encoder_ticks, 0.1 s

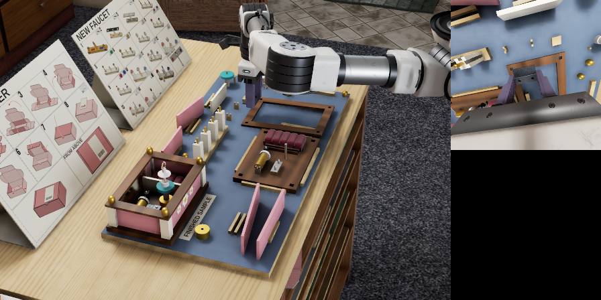R joints -49 100 97 105 -97 -80 -66, 733 -26 75, 0 0 -100, 18 -98 0, 42. Torso joints 656. Base. Camera -72 1401 1060, 44 -69 -57, -86 -52 -2
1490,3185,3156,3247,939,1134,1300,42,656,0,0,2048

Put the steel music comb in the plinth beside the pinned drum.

1379,3202,3139,3338,928,1135,1321,38,656,0,0,2048
